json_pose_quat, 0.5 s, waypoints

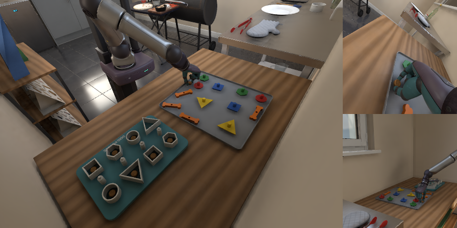R 458 181 20, -1 0 -100, 4 100 0, 8, tips 15 30 124, 15 63 125, 6 43 72, -10 40 63, -21 39 57. Base. Camera 1000 -356 564, -56 41 -72, 64 77 -7
{"arm": {"position": [0.458, 0.181, 0.020], "rotation": [0.003, -0.019, -1.000, 0.000], "gripper": 0.008, "thumb": [0.015, 0.030, 0.124], "index": [0.015, 0.063, 0.125], "middle": [0.006, 0.043, 0.072], "ring": [-0.010, 0.040, 0.063], "little": [-0.021, 0.039, 0.057]}, "base": [0.000, 0.000, 0.000]}

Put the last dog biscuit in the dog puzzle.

{"arm": {"position": [0.474, 0.131, 0.088], "rotation": [0.002, -0.098, -0.995, 0.001], "gripper": 0.000, "thumb": [0.016, 0.042, 0.121], "index": [0.017, 0.052, 0.122], "middle": [0.006, 0.043, 0.067], "ring": [-0.010, 0.041, 0.058], "little": [-0.021, 0.040, 0.053]}}
